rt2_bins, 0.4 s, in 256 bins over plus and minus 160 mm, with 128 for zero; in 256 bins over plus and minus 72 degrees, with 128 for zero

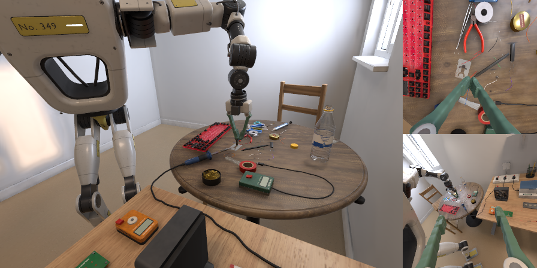R 420 -98 485, 9 88 -47, 95 -23 -24, 124. L 276 625 66, -5 5 -100, 72 70 0, 0. Camera 991 287 415, -90 21 -39, 25 96 -7

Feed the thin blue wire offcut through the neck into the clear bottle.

0 128 128 128 128 128 128 0 129 128 133 128 128 128 255
